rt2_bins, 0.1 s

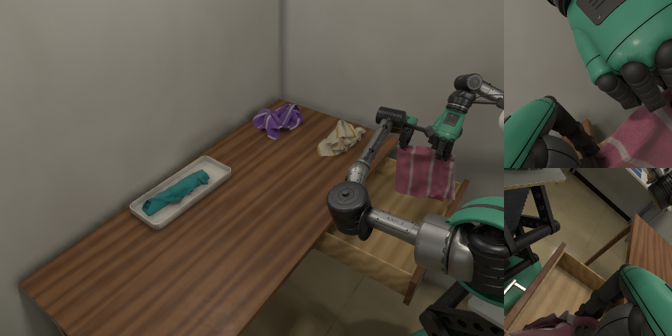R 362 -215 972, 0 -2 -100, -23 97 -2, 0, tips 13 34 125, 23 48 125, 6 50 126, -10 43 56, -22 41 51. L 482 -192 970, 6 -24 -97, -22 94 -25, 0, tips 13 -35 125, 20 -47 125, 7 -48 126, -10 -43 56, -22 -42 51. Base. Camera -43 812 1708, 63 -47 -62, -62 -78 -4

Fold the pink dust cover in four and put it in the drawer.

0 130 119 122 126 127 128 255 128 128 128 128 128 128 128 128 128 128 128 128 128 128 128 130 119 122 125 128 128 255 128 128 128 128 128 128 128 128 128 128 128 128 128 128 128 128 128 128
